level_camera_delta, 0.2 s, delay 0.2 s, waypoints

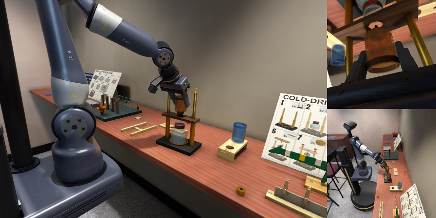R 78 167 711, 38 82 43, -74 0 67, 50. Base. Camera 360, 1 27 96, 100 -4 0

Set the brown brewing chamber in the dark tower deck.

R500520500500501500495 B500500500
